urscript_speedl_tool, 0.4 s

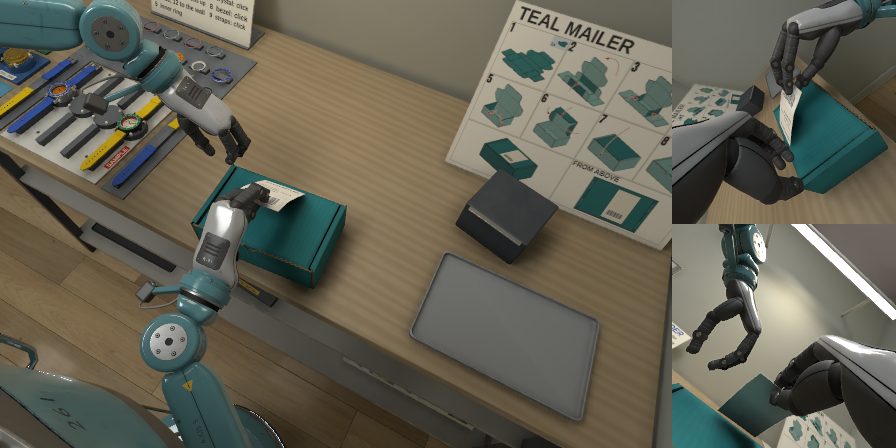R -101 508 343, 35 47 81, 20 -88 43, 0, tips 15 42 124, 21 53 125, 4 54 125. L -172 525 450, 2 100 7, -95 0 31, 22, tips 15 -28 125, 21 -65 125, 4 -65 125. Base. Camera 652, 3 86 52, 100 -4 0

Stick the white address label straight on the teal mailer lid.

speedl(in_tool([-0.002, -0.087, 0.008, 0.00, 0.00, 0.01]), a=5) # right
rq_move(255) # right
set_thumb([0.000, 0.000, 0.000]) # right
set_index([0.000, 0.000, 0.000]) # right
set_middle([0.000, 0.000, 0.000]) # right
speedl(in_tool([0.009, -0.042, 0.003, -0.01, 0.01, -0.01]), a=5) # left
rq_move(199) # left
set_thumb([0.000, 0.000, 0.000]) # left
set_index([0.000, 0.000, 0.000]) # left
set_middle([0.000, 0.000, 0.000]) # left
set_base([0.000, 0.000, 0.000])
